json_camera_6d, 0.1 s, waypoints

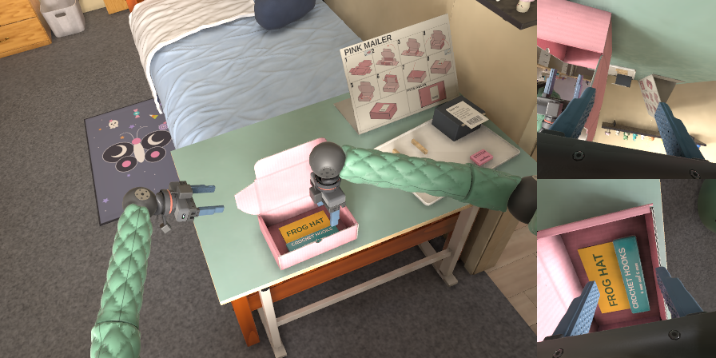R 162 89 1240, 10 65 75, 39 67 -63, 67. L -151 56 1269, 87 -4 48, -38 -67 64, 70. Base. Camera 1129, -10 -65 -75
{"right": {"position": [0.162, 0.089, 1.240], "rotation": [0.917, -0.353, 0.183, 0.385, 0.674, -0.631], "gripper": 0.067}, "left": {"position": [-0.151, 0.056, 1.269], "rotation": [-0.298, 0.740, 0.603, -0.382, -0.671, 0.635], "gripper": 0.070}, "base": [0.000, 0.000, 0.000]}

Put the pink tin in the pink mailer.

{"right": {"position": [0.217, 0.058, 1.247], "rotation": [0.920, -0.350, 0.180, 0.380, 0.673, -0.635], "gripper": 0.067}, "left": {"position": [-0.151, 0.055, 1.269], "rotation": [-0.308, 0.731, 0.609, -0.376, -0.682, 0.628], "gripper": 0.070}, "base": [0.000, 0.000, 0.001]}
